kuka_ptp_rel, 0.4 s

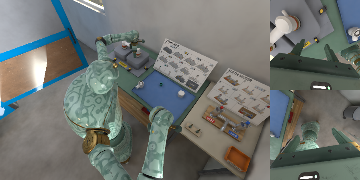R joints 129 48 -89 120 -103 124 -148, 366 -189 382, 0 0 -100, 0 -100 0, 110. L joints 96 112 -87 100 126 -111 24, 258 631 211, -1 1 -100, -1 -100 -1, 68. Torso joints 310. Base. Camera 275 -380 1067, -2 56 -83, 100 -1 -3

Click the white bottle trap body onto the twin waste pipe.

R: PTP_REL {A1 -0.59, A2 0.08, A3 -0.20, A4 0.15, A5 -0.22, A6 -0.47, A7 0.19}
L: PTP_REL {A1 -4.28, A2 -3.10, A3 -4.98, A4 17.59, A5 -9.33, A6 12.25, A7 38.96}
SET_torso({t1 3.2})
